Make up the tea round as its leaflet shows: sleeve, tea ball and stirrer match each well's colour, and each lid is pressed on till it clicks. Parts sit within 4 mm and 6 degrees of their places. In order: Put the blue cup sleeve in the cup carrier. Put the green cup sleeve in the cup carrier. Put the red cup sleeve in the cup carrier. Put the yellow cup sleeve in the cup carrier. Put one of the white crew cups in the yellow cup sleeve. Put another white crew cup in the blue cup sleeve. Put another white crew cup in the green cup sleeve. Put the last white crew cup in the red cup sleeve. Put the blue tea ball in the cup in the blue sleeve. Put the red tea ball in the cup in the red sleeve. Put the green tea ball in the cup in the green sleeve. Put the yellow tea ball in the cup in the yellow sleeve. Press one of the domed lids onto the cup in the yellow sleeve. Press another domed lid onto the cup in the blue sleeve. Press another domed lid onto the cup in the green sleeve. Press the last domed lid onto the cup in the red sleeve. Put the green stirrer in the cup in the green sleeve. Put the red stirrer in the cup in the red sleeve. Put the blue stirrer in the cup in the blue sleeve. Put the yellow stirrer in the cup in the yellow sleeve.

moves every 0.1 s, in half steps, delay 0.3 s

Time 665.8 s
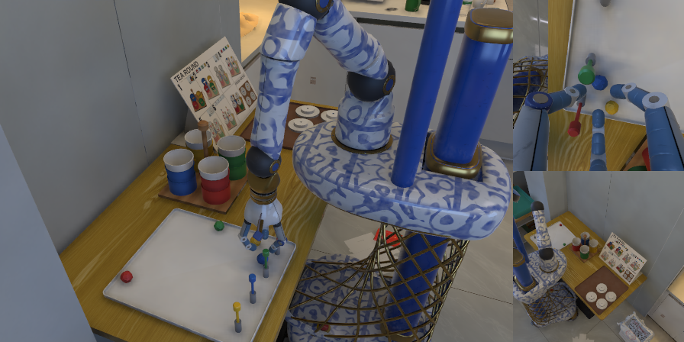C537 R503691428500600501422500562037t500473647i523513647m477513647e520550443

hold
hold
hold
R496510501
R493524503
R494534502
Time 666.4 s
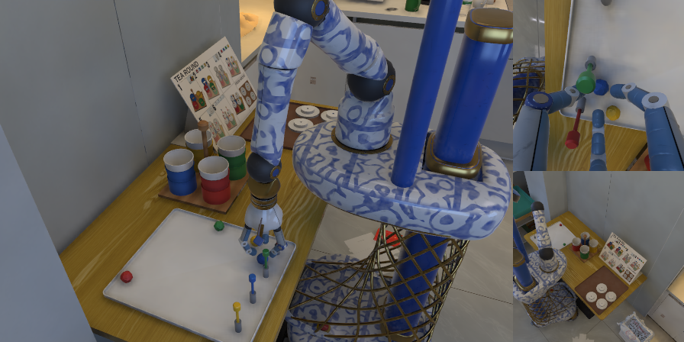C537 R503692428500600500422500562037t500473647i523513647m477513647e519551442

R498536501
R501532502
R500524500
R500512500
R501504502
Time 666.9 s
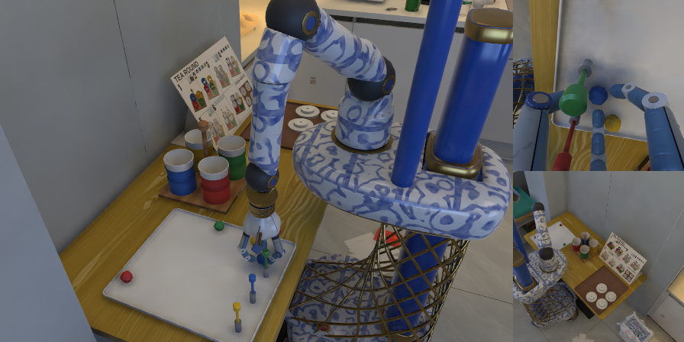C537 R502701428500600500422500562037t500473647i523513647m477513647e515558439

hold
hold
Rt500504500i497498500m503499500
Rt500509500i492495500m508496500
Rt500505499i497498499m504498499
Rt500505498i493496497m507496497
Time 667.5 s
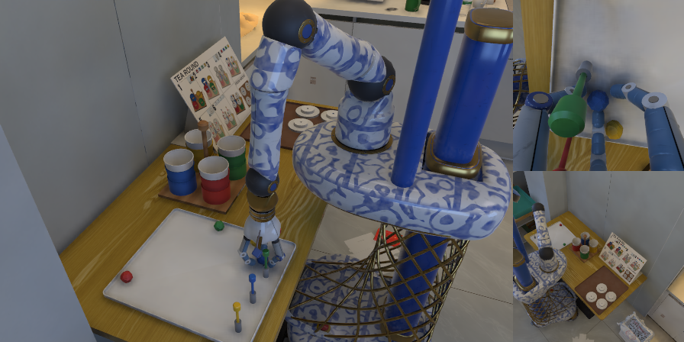C537 R502702428500600500422500562037t500474647i523513647m477513647e514560439

Rt500505498i494496497m506496497
Ri494497498
R500496500m505497499
R498482501
R497466503
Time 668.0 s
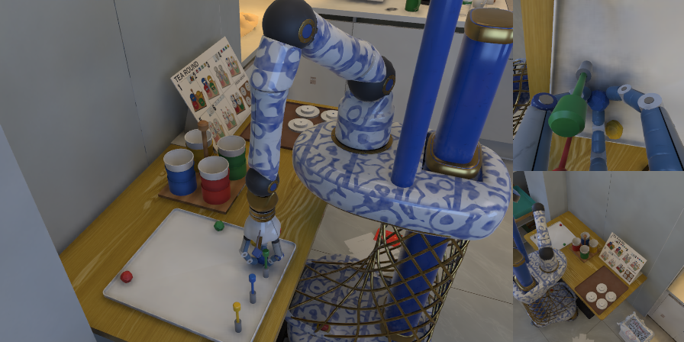C537 R502702428500600500422500562024t500480646i517510646m482510646e514560439

R489454512500496500500
R475448520500494500500
R455448534500492500500
R440452543502488499500
R428458550502486499500
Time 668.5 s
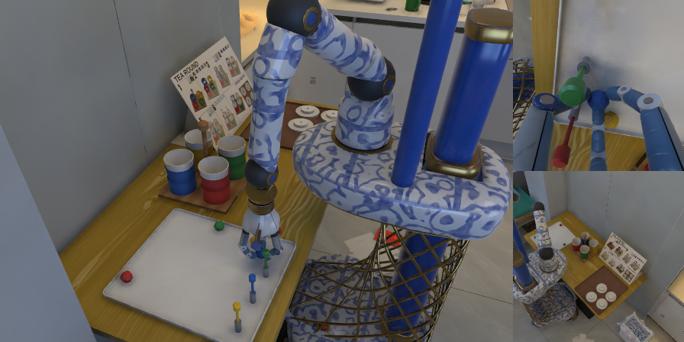C537 R500694430500600500421500561024t500480647i517510646m482510647e517552445

R419464555500486500500
R417468559500486500500
R416472562503484500500
R421474564503482500500
R426474570500484500500
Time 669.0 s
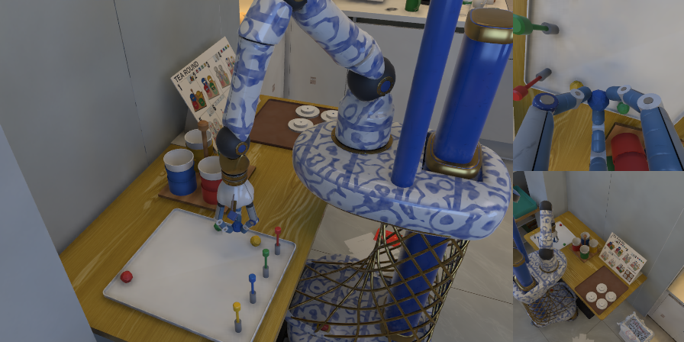C537 R482683442500600500414500551024t500480647i517510646m482510647e512547463

R431474576500484500500
R437474581501484502500
R444474584501484502500
R448472588500484500500
R453474592500484500500
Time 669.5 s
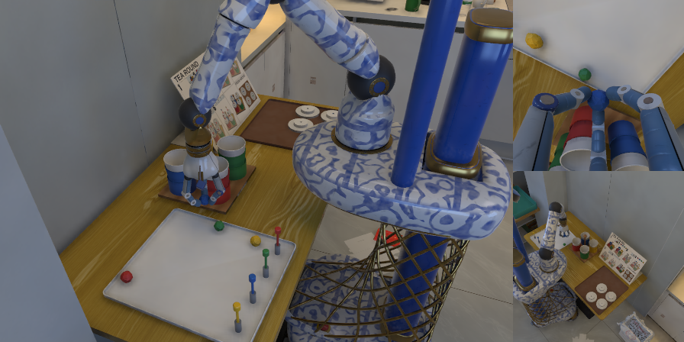C537 R461676461500600500407500537024t500480647i517510646m482510647e507548479

R460476594500484500500i496497498m506498497
R466478589501486502500
R468482582501488502500
R472490571502492499500
R476498560502494499500
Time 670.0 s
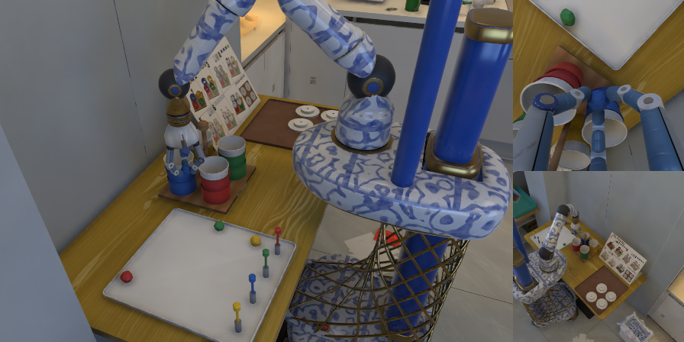C537 R448669485500600500403500523024t500480647i517510646m482510646e507549494

R484508544500494500500
R490514529i495497498m504497498
R494510515501498502500
hold
hold
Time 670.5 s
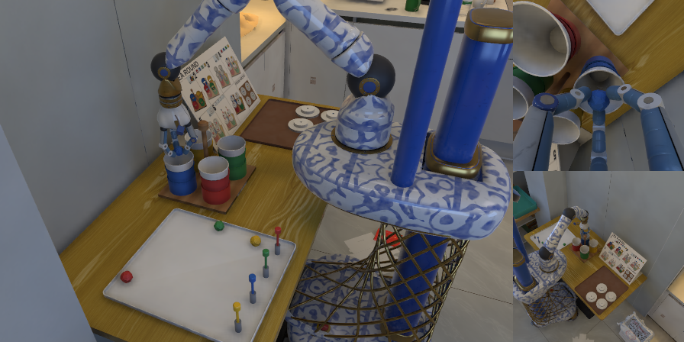C537 R442668501500600500401500516024t500480647i518510646m483511646e504554502

hold
R500500500
R499506498
R497518497
R497524497
R500524500
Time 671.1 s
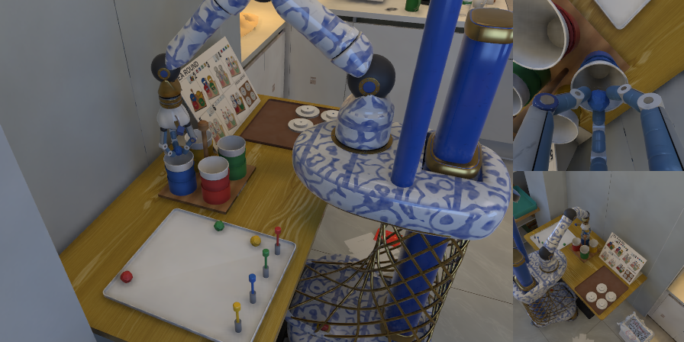C537 R441669502500600500401500515024t500480647i518510646m483510646e504554502

R500518500
hold
hold
hold
Ri494498498m504496499
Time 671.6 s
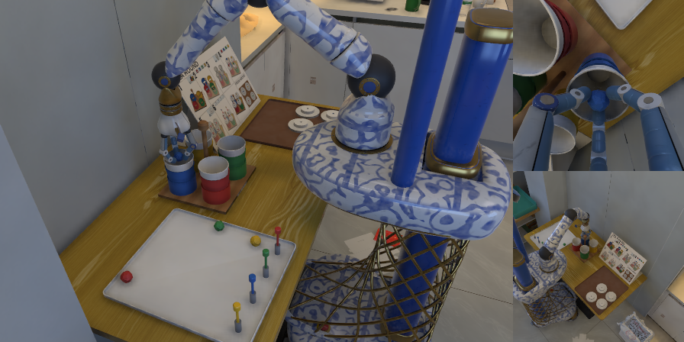C537 R441675501500600500401500515024t500480647i518510646m483510646e502557502

Rt500502499i497499499m502498499
Rt500501500i500499500m501500500
Rt500499500i501500500m500501500
Rt500498500i502501500m499501500
Rt500497500i502501500m498501500
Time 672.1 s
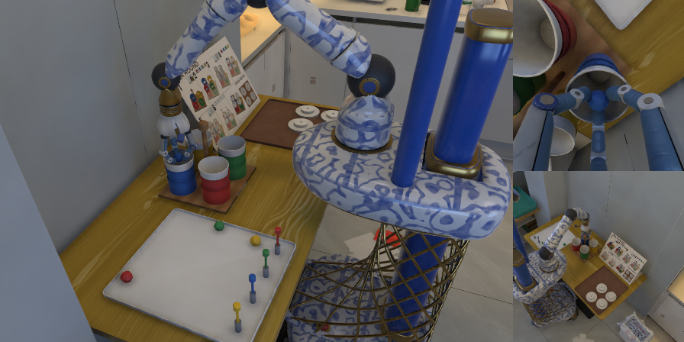C537 R441674501500600500401500515025t500480647i518510646m482510646e502557502

Rt500497500i503502500m497501500
Rt500495500i504503500m496502500
hold
Rt500497500m497501500
Rm498501500
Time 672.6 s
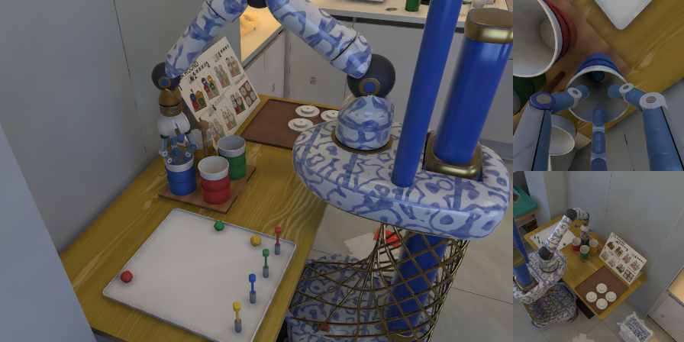C537 R441674501500600500401500515033t500476647i522512647m479512646e502557502

R501490502
R500474500
R498462488
R492462468498500501500
R486472444
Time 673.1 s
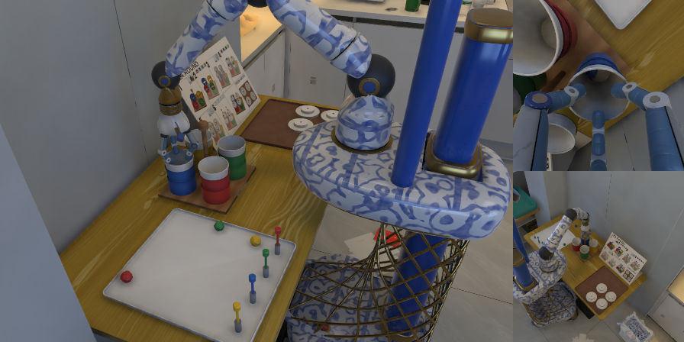C537 R441672501500600500401500515039t500473647i524513647m476514646e503556502

R480490424498500501500e490504472
R474504408497500503500
R475516402497500505500
R474522398497500505500
R474526398497500505500
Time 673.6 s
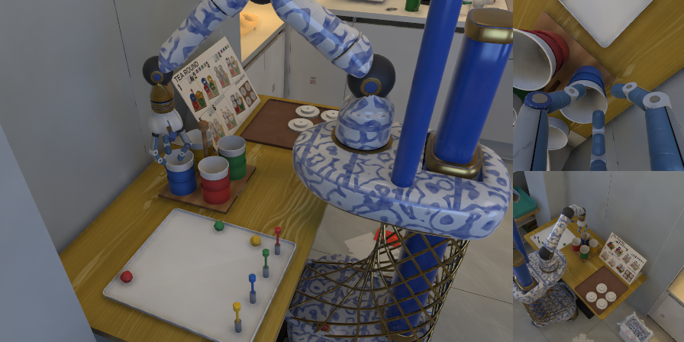C537 R437667485498600499401499515039t500473647i524514647m476514646e502555495

R474528400497500505500
R475528402495500507500
R474530400495500507500
R474532400495500507500
R475532402497498505500
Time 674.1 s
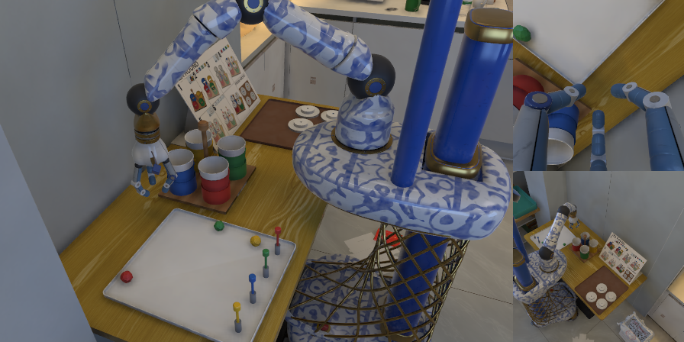C537 R430674458494600496401495516039t500473647i524514647m476514646e496563481

R476532404497498505500
R476534406497500505500
R477534414497500505500
R481532425497500505500
R483530437497500505500
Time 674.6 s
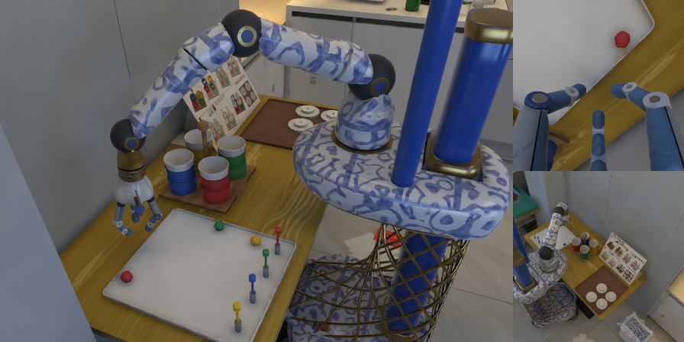C537 R423683432491599493402492516039t500473647i524514647m476514646e491577466

R485530453
R489528468
R495520481
hold
hold
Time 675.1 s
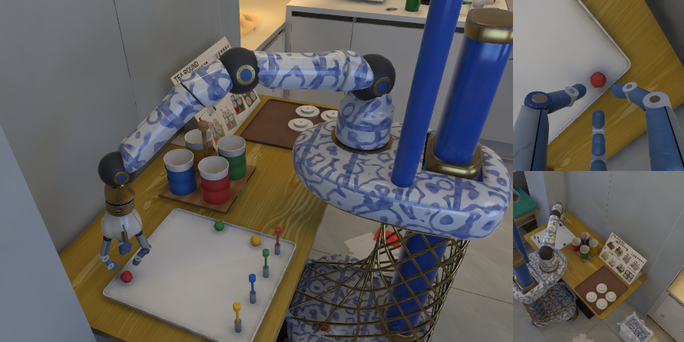C537 R419691416489599491402490516039t500473647i524514647m476514646e490591456

R500500500498500501500
hold
hold
R503510497
R505524496
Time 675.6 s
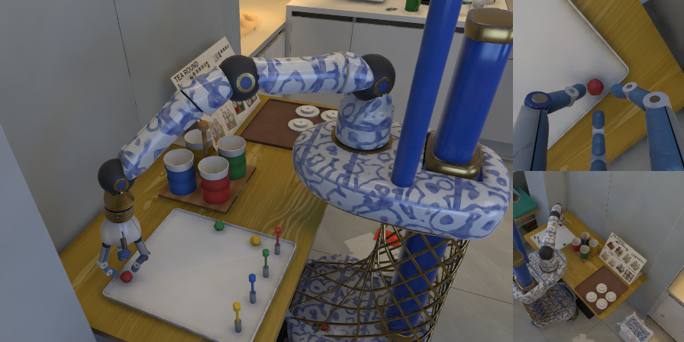C537 R419692415488599491402489516039t500473647i524514647m476514646e490592456

R503534497
R502536499
R500532500
R500524500
R500514500
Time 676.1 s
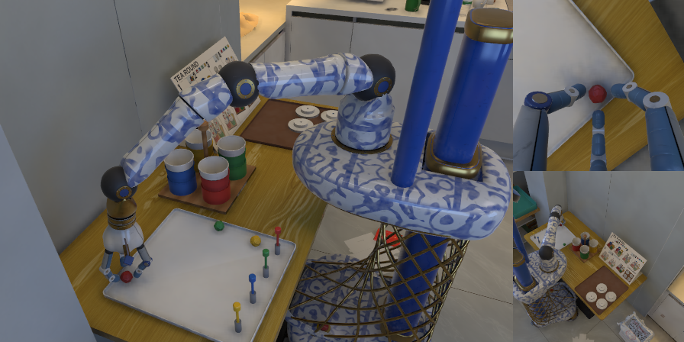C537 R420699414488599491402490516039t500473647i524514647m476514646e489597455

hold
hold
Rt500505500i496498500m504498500
hold
Rt500505500i496498500m504498500
Rt500505500i496497500m504498500
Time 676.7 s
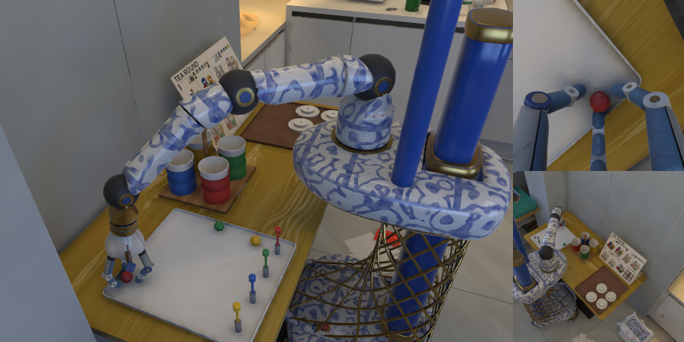C537 R420702414488599491402490516039t500473647i523514647m476514646e489600454

Rt500505500i496497500m504498500
Rt500506500i498499500m502499500
Rt500506500i500501500m499500500
Rt500502499i497499499m502499499
Rt500504498i492496497m507496497
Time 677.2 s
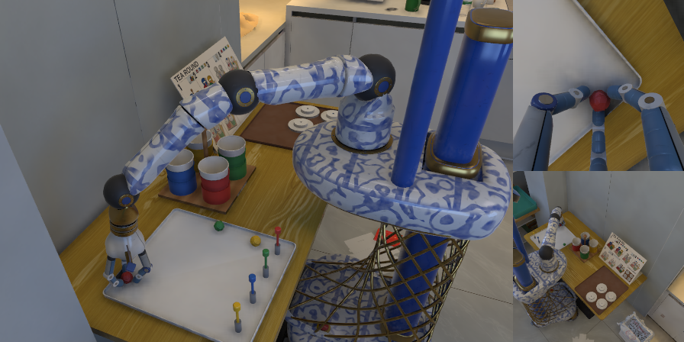C537 R420702414488599491402489516026t500480647i519510647m481511647e489600454

Ri492495497m508495497
R500492500t500504498m508496497
R501474502
R503454507500502500500m507497498
R511442517500504500500
